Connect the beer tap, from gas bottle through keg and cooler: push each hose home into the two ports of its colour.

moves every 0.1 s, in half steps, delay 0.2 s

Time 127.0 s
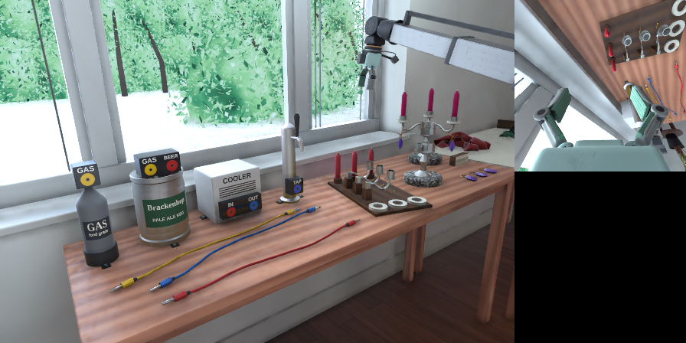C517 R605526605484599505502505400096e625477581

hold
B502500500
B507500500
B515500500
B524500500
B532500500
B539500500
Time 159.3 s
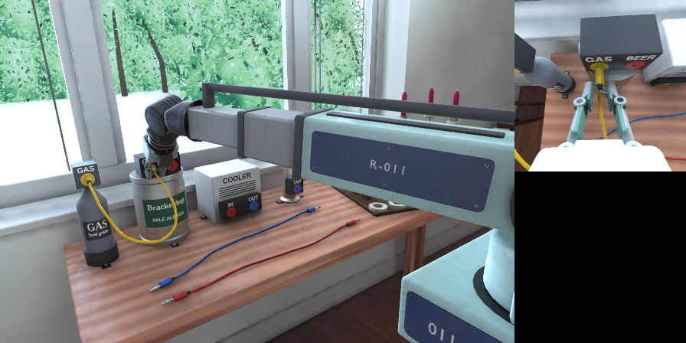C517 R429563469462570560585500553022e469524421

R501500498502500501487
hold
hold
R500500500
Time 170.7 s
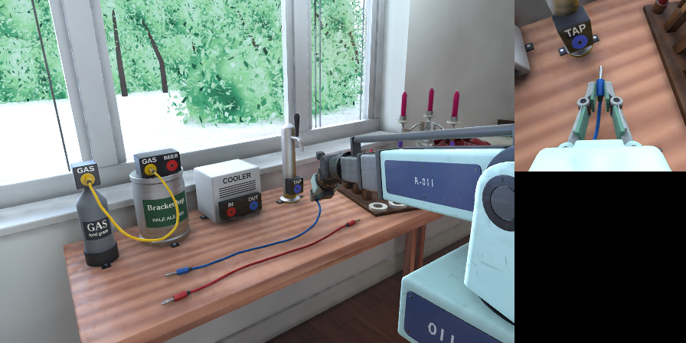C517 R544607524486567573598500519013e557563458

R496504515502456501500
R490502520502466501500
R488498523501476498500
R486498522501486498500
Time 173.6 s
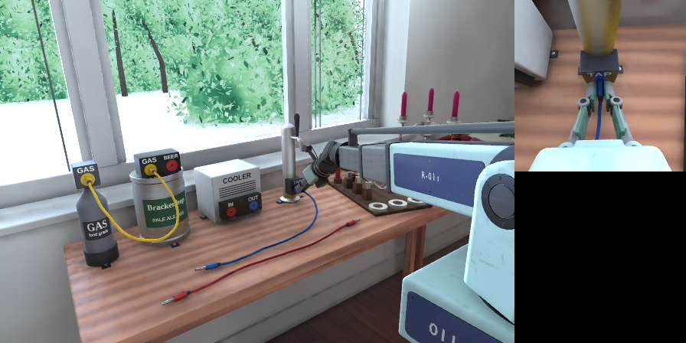C517 R534605543460567563585500553013e560563483

hold
R479504534506500505500
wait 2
R486504525505500504500
R492502514503500502500
R496500505502500501500
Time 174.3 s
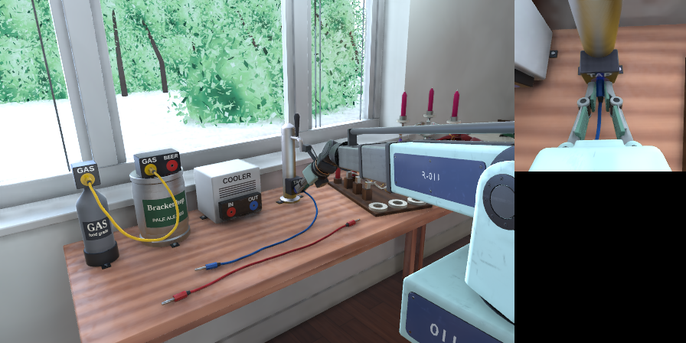C517 R534605543461567563585500553013e559563483

R501498498
R502498497500500500500
hold
hold
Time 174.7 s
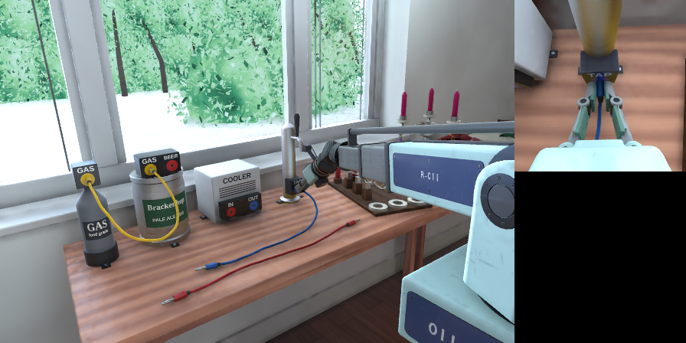C517 R534605543461567563585500553013e559562483

hold
hold
R501498496500500500523
hold
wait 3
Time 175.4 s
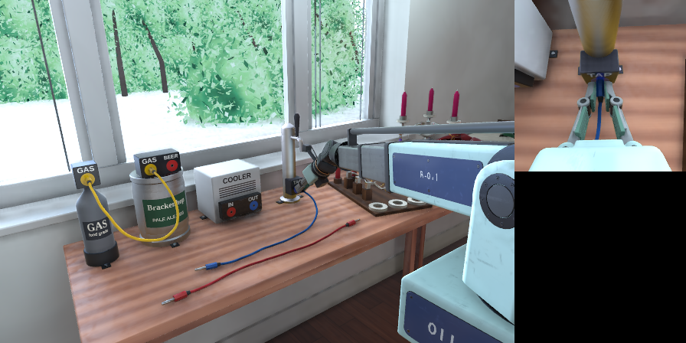C517 R534605543461567563585500553014e560562482

hold
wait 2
R503494492
R503484480500498500500
R500470453500490500500
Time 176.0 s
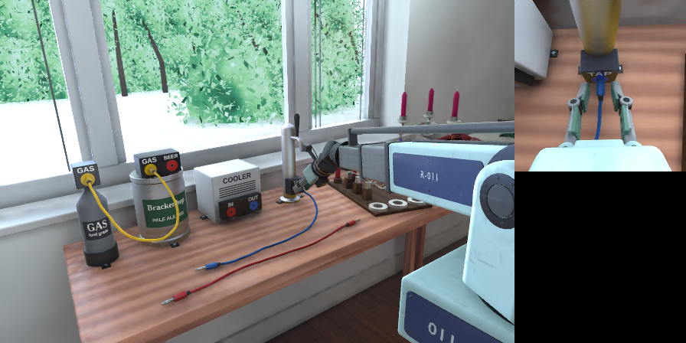C517 R534605542461567563585500553036e560562482

R494456428500482500500
R476452402500472500500
R459456384500462500500
R441466376500454500500
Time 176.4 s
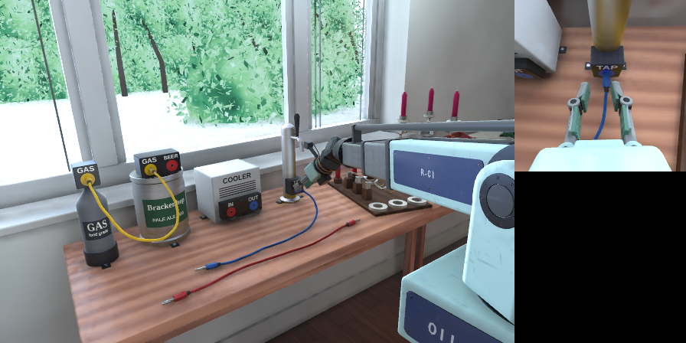C517 R534600535457567561582500558036e561559478

R429476374500450500500
R421486379499448502500
R419494382497448500500
R419500385498448499500
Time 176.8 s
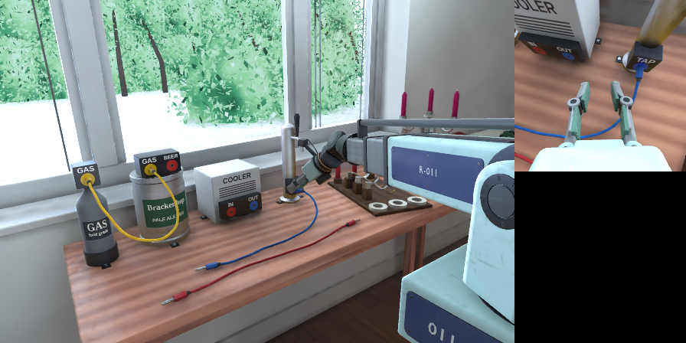C517 R525595517445567549566499575036e561554465

R418502386498448499500
R418506386498448499500
R418508386500448500500
R418510386500448500500
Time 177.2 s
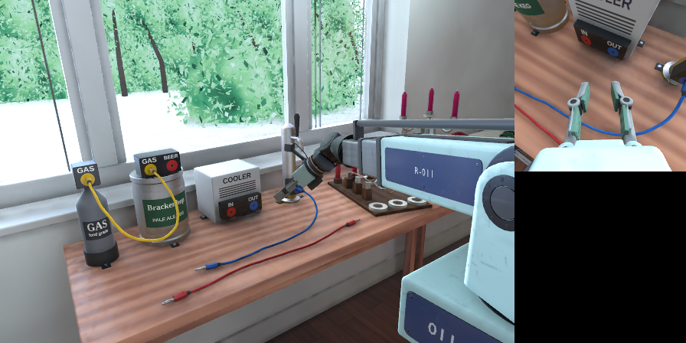C517 R512595499434568532544500590036e556553457

R418512386500448500500
R418512386498448499500
R416514385498446499500
R415516384498446499500
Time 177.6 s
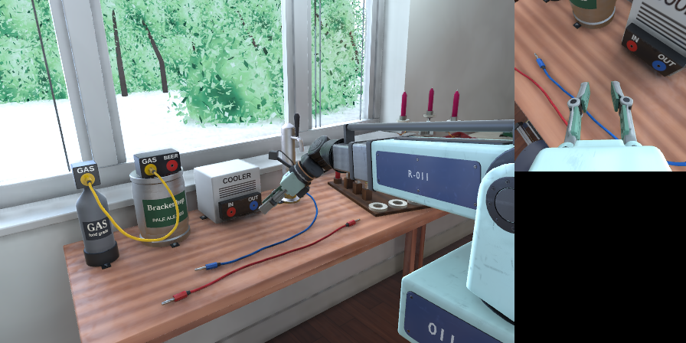C517 R500596481428568513518499598036e549554451

R412518384499448502500
R409522387499452502500
R411524396499456502500
R419524415500466500500
